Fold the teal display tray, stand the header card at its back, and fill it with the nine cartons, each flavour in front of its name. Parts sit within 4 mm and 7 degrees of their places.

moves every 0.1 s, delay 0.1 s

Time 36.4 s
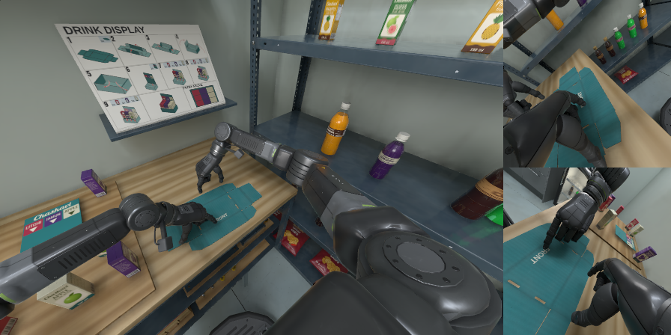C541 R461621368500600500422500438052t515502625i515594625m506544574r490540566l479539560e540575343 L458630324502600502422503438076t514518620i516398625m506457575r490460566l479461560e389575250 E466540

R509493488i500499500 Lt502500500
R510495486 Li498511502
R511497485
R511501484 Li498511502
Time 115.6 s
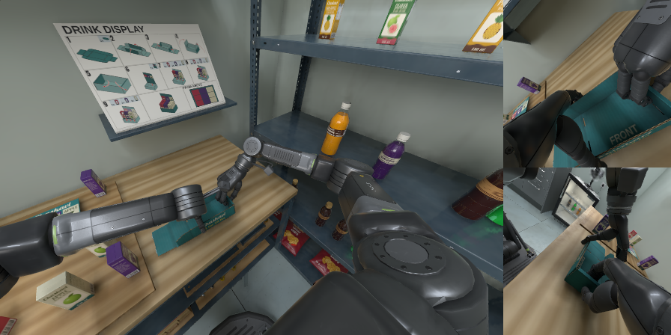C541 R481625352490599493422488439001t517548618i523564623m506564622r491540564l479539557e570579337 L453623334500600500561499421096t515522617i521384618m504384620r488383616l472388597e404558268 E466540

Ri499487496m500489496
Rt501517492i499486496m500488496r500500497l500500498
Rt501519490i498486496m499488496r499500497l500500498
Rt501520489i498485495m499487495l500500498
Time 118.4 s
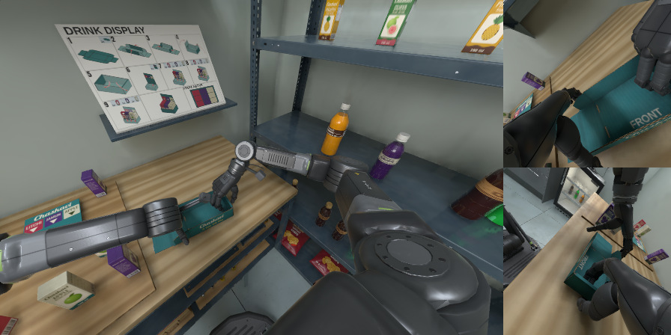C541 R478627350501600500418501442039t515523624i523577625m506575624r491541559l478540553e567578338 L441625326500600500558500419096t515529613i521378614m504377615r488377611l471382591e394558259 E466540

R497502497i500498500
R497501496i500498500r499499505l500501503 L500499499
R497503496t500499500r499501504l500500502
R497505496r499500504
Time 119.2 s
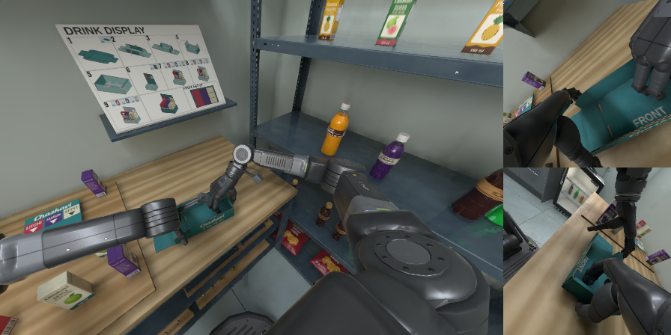C541 R476629349500600500418500442043t515518624i524575625m506576625r490540567l478539559e566579338 L440625326500600500558500419096t515529613i521378614m504377615r488377611l471382591e393558259 E466540

Ri500501500
hold
Ri499502501
R501504499 L499499499500501500500t500496503i500506504m500506504r500506504l501506505
Rm500501501 L498499500500502500500t500491506i500512508m500512508r500512508l501511509
Ri500503501 L497499500500503500500t500489506i500510507m500512508r500512508l500512509
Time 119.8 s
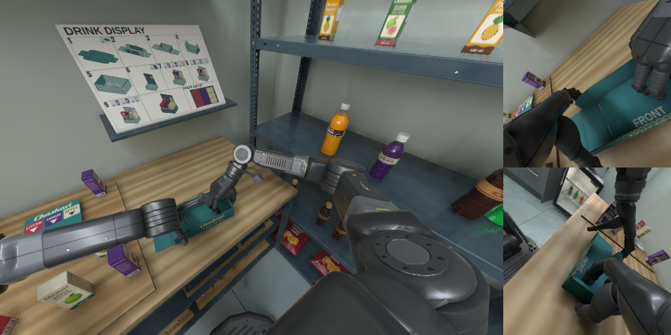C541 R476629349499600500419499442043t515517624i524575625m506576625r490540566l478539559e566579338 L440625326500600500558500418096t515529613i521379614m504378616r488378612l472383592e393558259 E466540

L496500500500504500500t500491505i500497498m500512507r500512507l499510507
L497500500500504500500m500512503r500512504l499509505
Lt500495503m500512502r500512502l500510505
Ri500504500 Lt500494503m500511500r500512500l500509504
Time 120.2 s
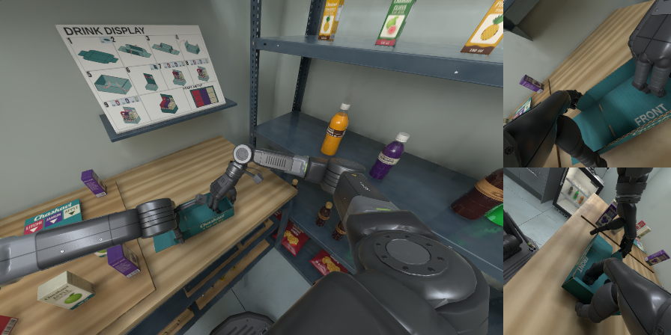C541 R476629349499600500419499442043t515517624i524575626m506576625r490540566l478539559e566579338 L439625326500600500554500416096t515517620i521382617m504393625r488393621l472399604e392557257 E466540

Lt500494503i500502501m500501501r500507500l500504502
Lt501487503i500509504m500502501r500493500l500491496
Lt501473503i499516506m500505501r500491500
Lt502463502i499520506m500512500
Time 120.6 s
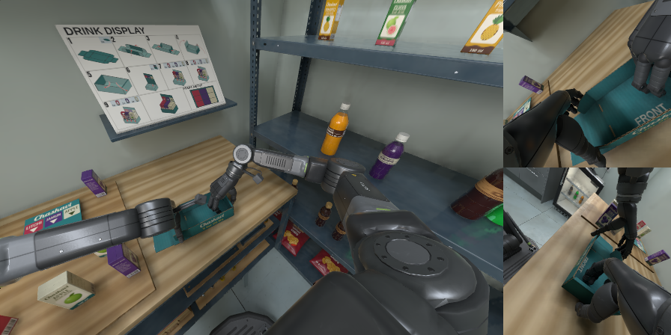C541 R476629349499600500419499442044t515517624i524575625m506576625r490540566l478539559e566579338 L439625327500600500553500415096t514513623i521381616m504400625r488404622l472406608e391557257 E466540

Ri500505501 Lt501471501m500512500
Lt501474497i500535504m500527498r500503500l500501500
Rm501500501 Lt503466485i500536501m500540492r500509500l500505503
Lt502478491i500527500m500526496r500514500l500509504
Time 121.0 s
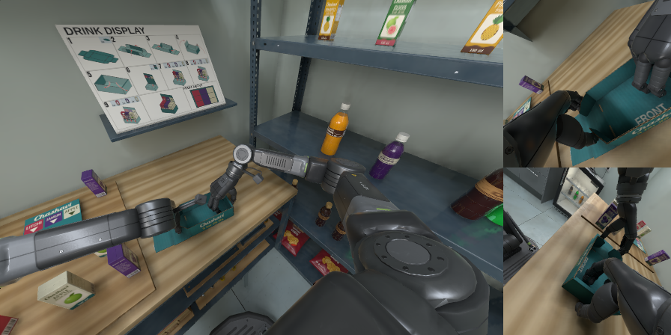C541 R476629349499600500419499442044t515517624i524575625m506576625r490540566l478539559e566579338 L439625327500600500553500415057t516477627i520401622m504411626r488395622l472399604e391557257 E466540

Lt501488495i500512499m500514499r500517500l500512504
Rm500500501 Lt499516505i501499501m500485504r500517500l500515503
Ri500505500 Lt498526507i501494501m500482503r500513500l500512501
Li501493501
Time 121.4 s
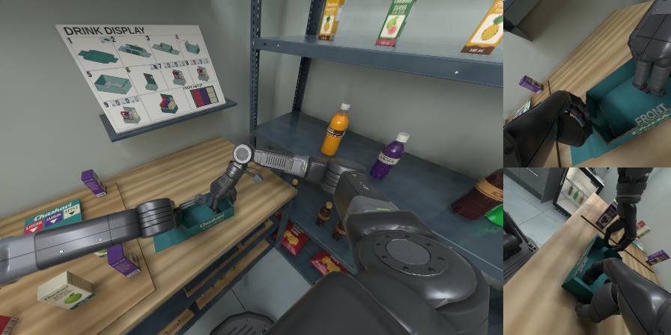C541 R476629349499600500419499442044t515517624i524576626m507576625r490540566l478539559e566579338 L439625327500600500554500416005t517456619i520432624m504440623r488415622l473413609e392557257 E466540

hold
L503499501
L509499505t500502500
Ri500502500m499501501 L514499508t501492500i500501500m500514501r500515500l500517500
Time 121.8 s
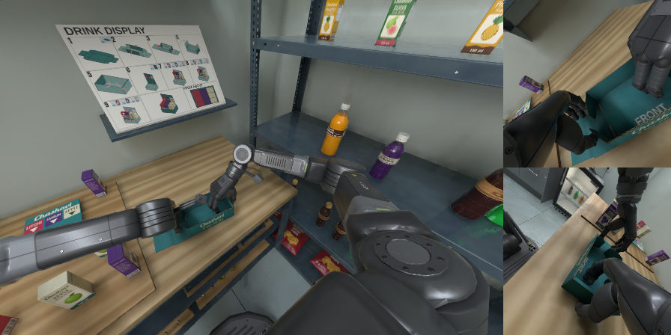C541 R476629349499600500419499442045t515517624i524578625m507576625r490540566l478539559e566579338 L439625327500600500554500416039t515478624i521425625m504424625r488422622l473420609e392557258 E466540

Ri500501500 L515499509t501500500i500499500m500512501r500511500l499510501
Rm499502501 L515499509t501504500m500497500r500497500l500497500
Ri500500501 L515498509i500498500
L515498509
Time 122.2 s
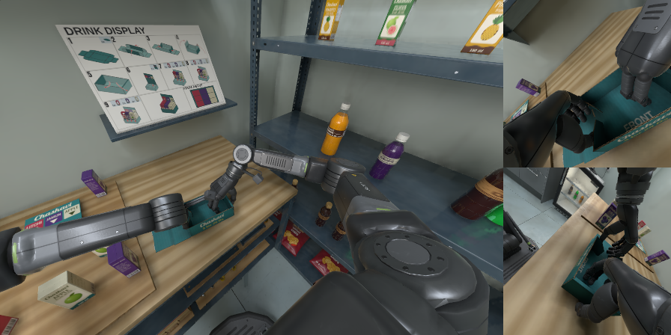C541 R476629349499600500419499442045t515517624i523578625m506575625r490540566l478539559e566579338 L445625330500600500554500416033t514477624i521425625m504434626r488431622l472429610e396558262 E466540

Ri500500501 L515499508e514498512
R501505499i500499500 L512499506
Rm500502501 L506499503
Ri500498500 Lt500502501
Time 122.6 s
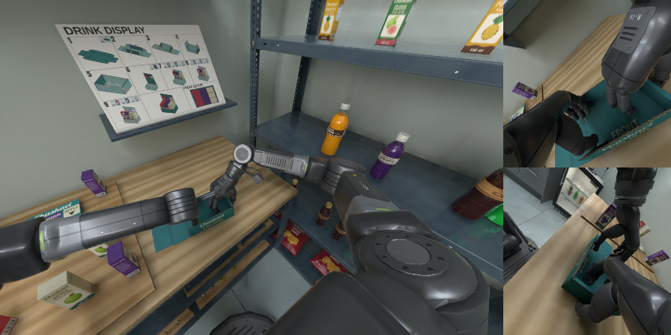C541 R476629349499600500419499442045t515517624i523578626m506576626r490540566l478539559e566579338 L450625334500600500553500416041t515480624i521424625m504424625r488422622l472420609e402558267 E466540

hold
Rm500503501
Ri500498500
Ri500497500 L494500496
L485501490
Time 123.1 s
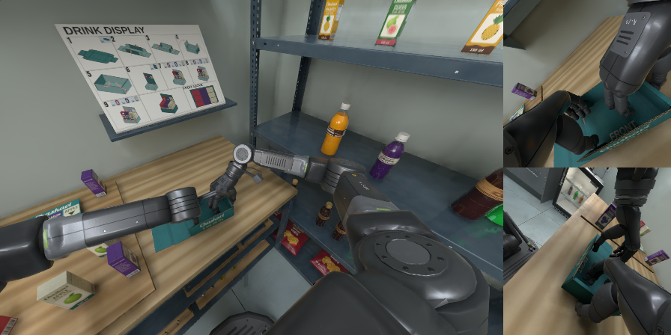C541 R476629349499600500418499442044t515517624i524578626m506575625r490540566l478539559e566579338 L451625334500600500554500416043t515481625i521424625m504424625r488422622l472420609e402558267 E466540

L477501485
Ri500496499 L473501483
Rm501504500 L473500483
L473498483500501500500t500502500i500499500m500499500e479492479
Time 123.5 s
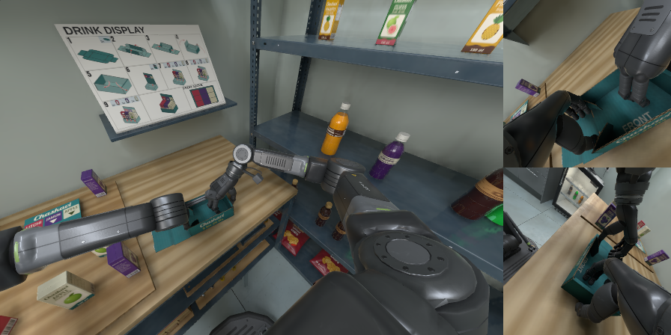C541 R476629349499600500418499442044t515517624i524577626m506575625r490540566l478539559e566579338 L443625329500600500554500416043t515482625i521424625m504424625r488422622l472420609e395558261 E466540

Ri500496500 L474491484500504500500e478488476
Rm500504501 L479486487500506500500
L489489493500505500500
hold
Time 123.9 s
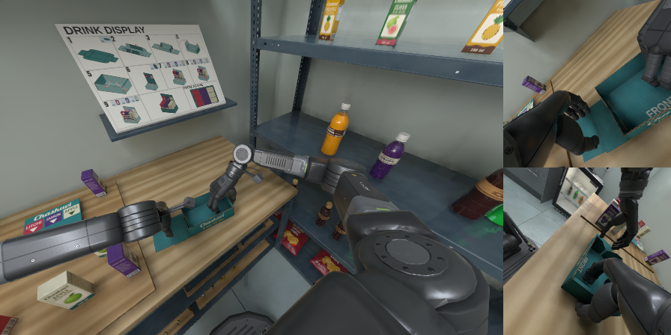C541 R476629349499600500418499442045t515517624i524577625m507577625r490540566l478539559e566579338 L433622323500600500549500413046t515483625i521423625m504423625r488422622l472420609e386555251 E466540

Ri500496500m500502501
R500499500500500500500 L500499500
Rm500501501
Ri500498500 L500499499
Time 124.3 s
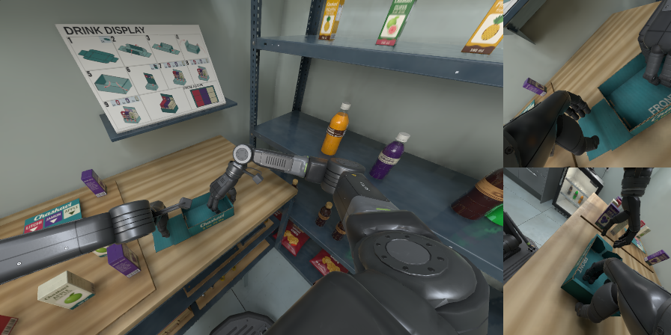C541 R476629349499600499418499442044t515517624i524575625m507578625r490540566l478539559e566579338 L432621323500600500548500412046t515484625i521423625m504423625r488422622l472420609e385554250 E466540

Ri500502500
Ri500503500m499499501
hold
R502502499 L492491495500505500500
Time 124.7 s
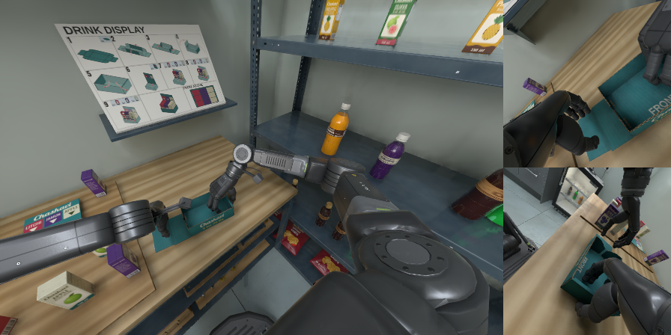C541 R476629348499600499418499442044t515517624i524575625m506578626r490540566l478539559e566579338 L432621323500600500548500412046t515484625i521423625m504423625r488422622l472420609e385554250 E466540

R503505500501500498500m500499500 L482479490500510500500
R503506500m500498500 L481478490501510500500
Rm500497500 L490488494
Rm500497500 L498497499
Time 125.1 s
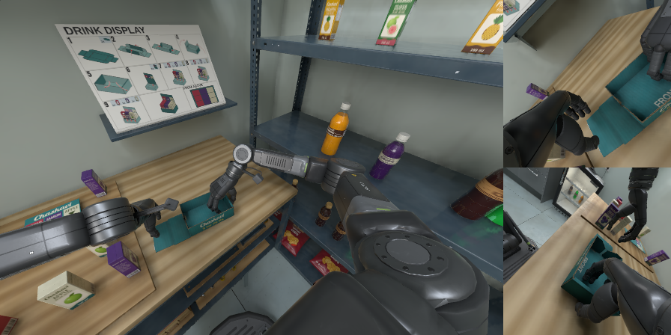C541 R476629349499600500419499442045t515517624i524576625m506579626r490540566l478539559e566579338 L428616320500600500540500408046t515484625i521423625m504423625r488422622l472420609e381550243 E466540

Ri500501500m500497500
Rm500496500
hold
hold
